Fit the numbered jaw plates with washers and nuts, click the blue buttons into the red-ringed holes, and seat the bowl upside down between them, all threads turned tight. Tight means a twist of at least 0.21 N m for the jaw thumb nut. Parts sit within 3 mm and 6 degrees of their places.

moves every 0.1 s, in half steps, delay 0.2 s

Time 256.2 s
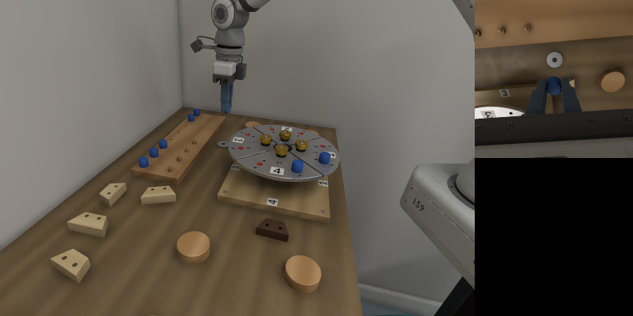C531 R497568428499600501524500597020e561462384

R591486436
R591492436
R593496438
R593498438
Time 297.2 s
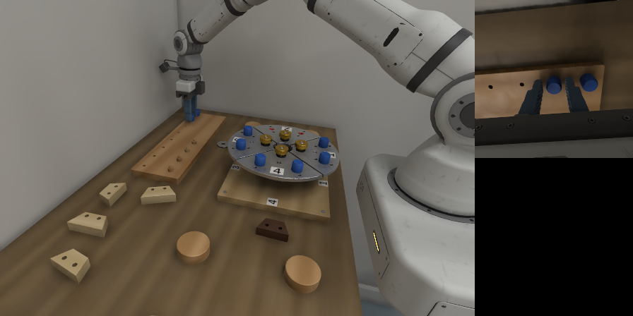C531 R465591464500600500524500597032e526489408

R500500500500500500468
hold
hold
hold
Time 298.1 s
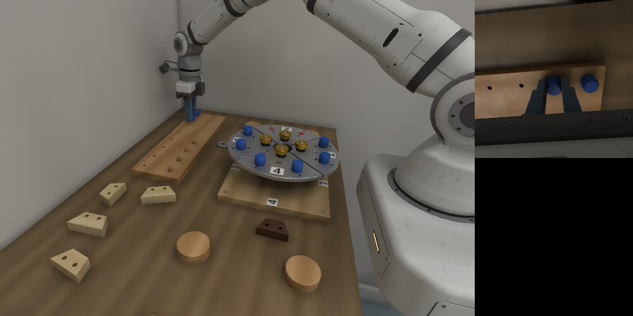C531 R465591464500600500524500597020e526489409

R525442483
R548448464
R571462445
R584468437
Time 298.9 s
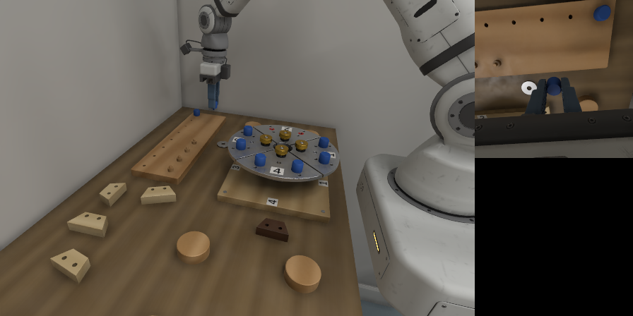C531 R487573448499600501524500597020e540462397

R587472436
R587474436
R587474436
R588478434
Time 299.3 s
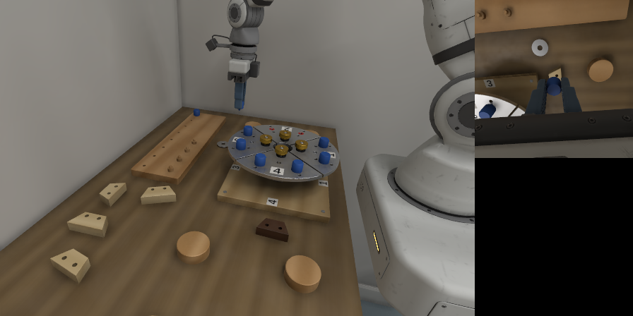C531 R506568434499600500524500597020e554448386

R588484434
R588490434
R586494438
R576498446
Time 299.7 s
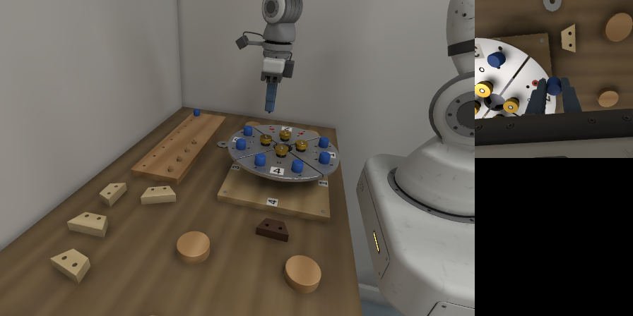C531 R526564419499600500524500597020e568439374

R562504454
R540518470
R521528485
R509526494
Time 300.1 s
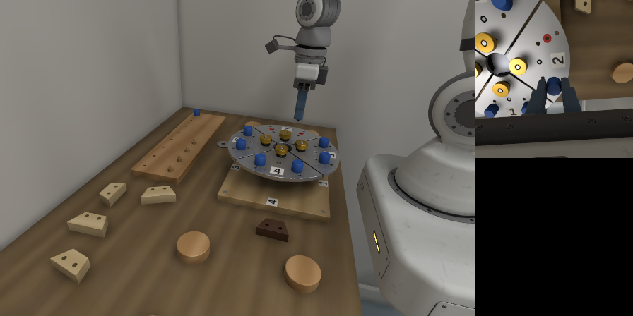C531 R541564408500600500524500597020e579434364

R501518498
hold
R500504500
hold
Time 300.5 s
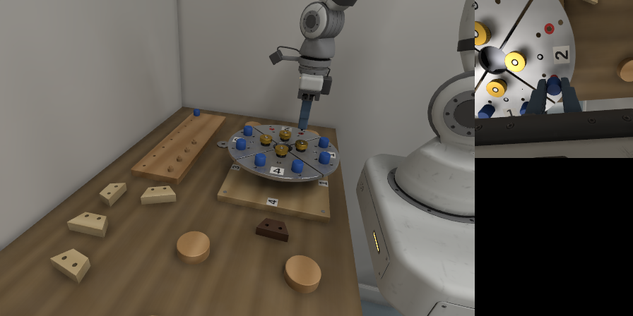C531 R543569407500600500524500597020e578435366

hold
hold
R499502502
R499504502
R499506502
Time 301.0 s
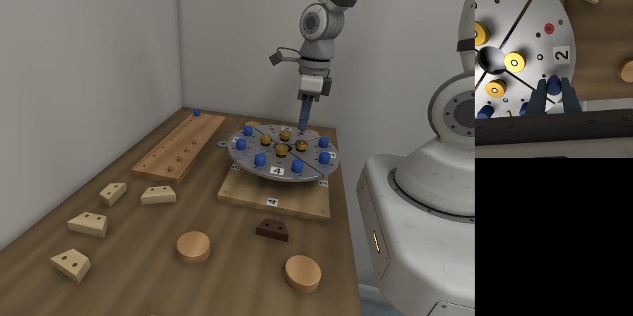C531 R543570407500600500524500597020e578435366

R500508500
R500508500
R500508500
R500508500
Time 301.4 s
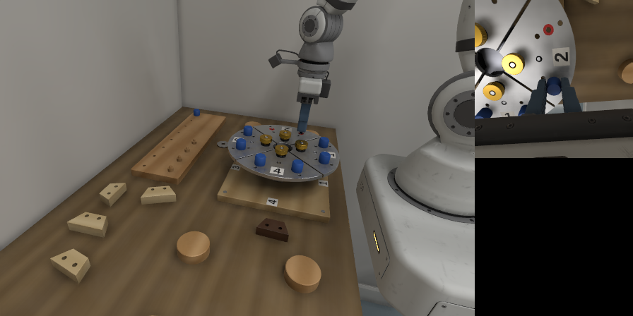C531 R543571407500600500524500597020e577435367

R500510500
R500506500
R500500500
hold
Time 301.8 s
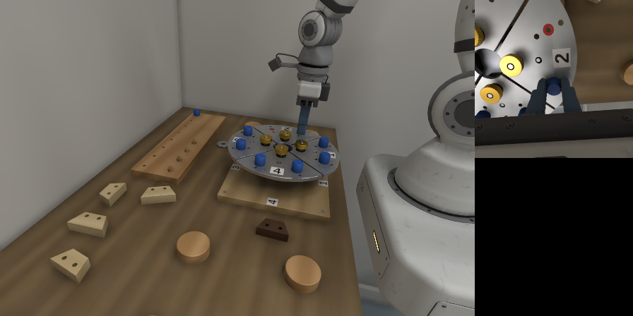C531 R543573407500600500524500597020e575436369

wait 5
R500506500
R500512500
R500516500
R500520500
R500522500
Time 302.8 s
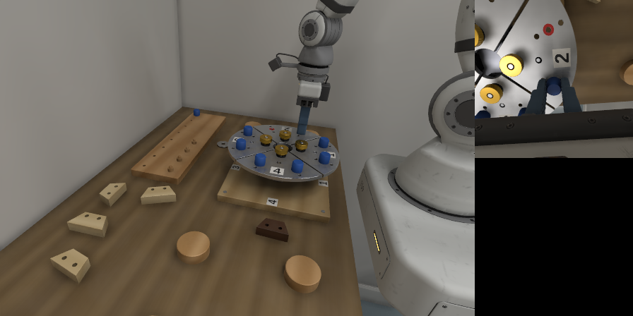C531 R543573407500600500524500597020e575436369

R500524500
hold
hold
R500516500
R500510500
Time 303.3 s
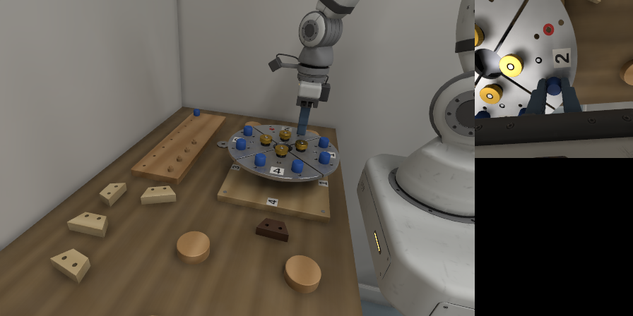C531 R543573407500600500524500597020e575436369

R500506500
R500502500
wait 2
R500502500500500500512
hold
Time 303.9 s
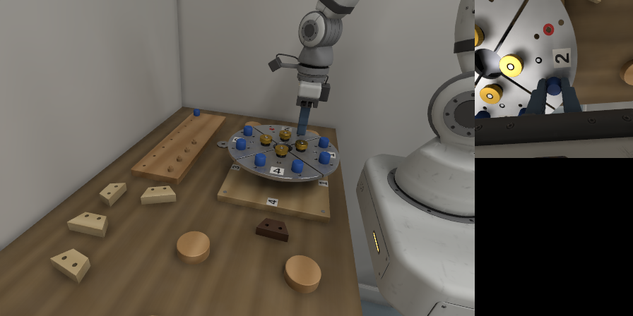C531 R543573407500600500524500597020e575436369

hold
hold
hold
hold
R499490502
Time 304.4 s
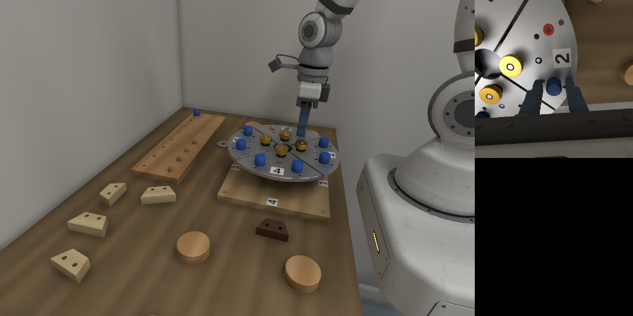C531 R543573407500600500524500597032e575436369

R499474502
R493464507
R481464519
R460476539
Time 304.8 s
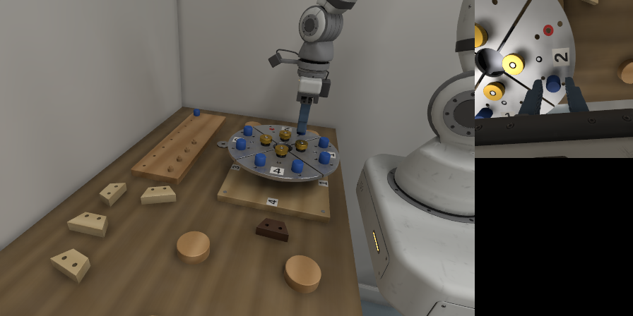C531 R543570407500600500524500597032e577435367

R439492556
R426504570
R421510574
R421512574
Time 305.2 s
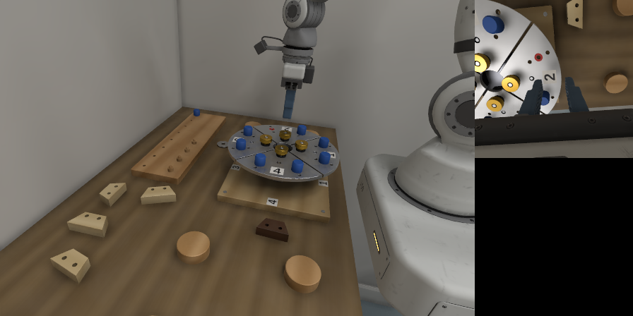C531 R530566419500600500524500597032e571438373

R421514574
R421516574
R421518574
R421520574
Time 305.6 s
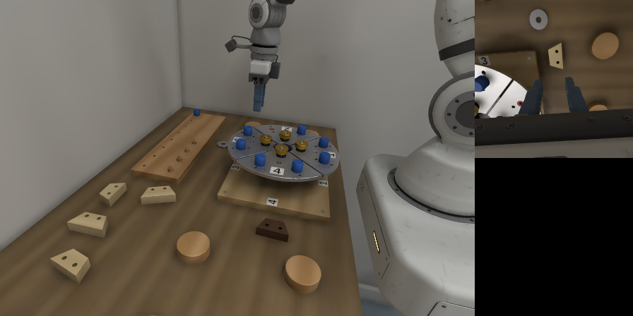C531 R515568433500600500524500597032e561444382

R420520575
R420520575
R421520574
R422520572
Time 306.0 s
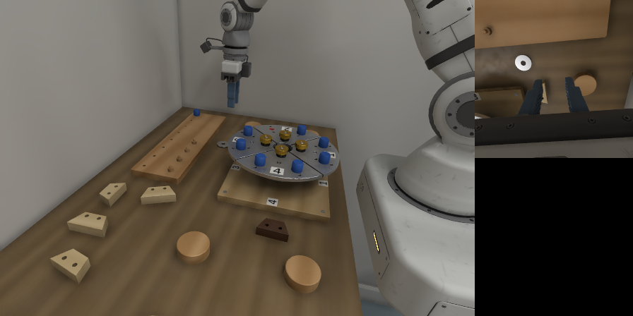C531 R497572449500600500524500597032e549455394

R421520574
R422520572
R426520570
R442522556
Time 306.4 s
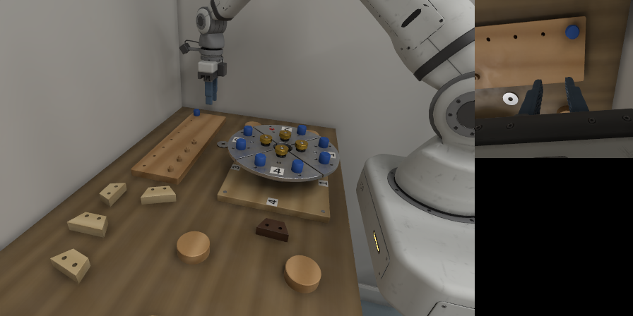C531 R480576465500600500524500597032e538471405

R462530535
R480528518
R493518507
R498510503
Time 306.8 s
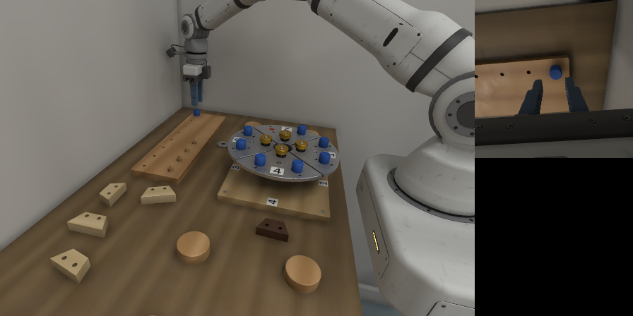C531 R468583475500600500524500597032e529491413

R502504501
hold
R500500500
R500500500
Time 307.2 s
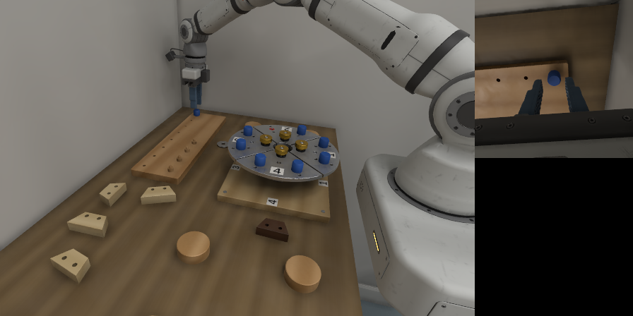C531 R468584476500600500524500597032e529492414

hold
hold
R503512499
R503524499
R503528499
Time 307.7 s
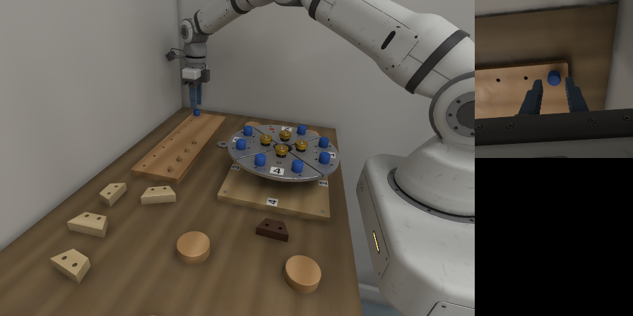C531 R468585476500600500524500597032e529492414

R500526500
R500518500
R500510500
hold
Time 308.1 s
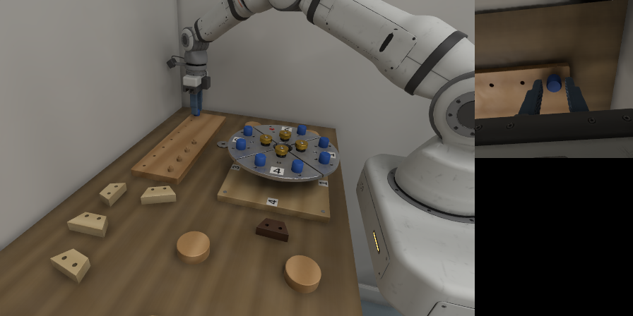C531 R469591476500600500524500597032e528495414

R500502500
R500500500500500500468
R500500500
hold
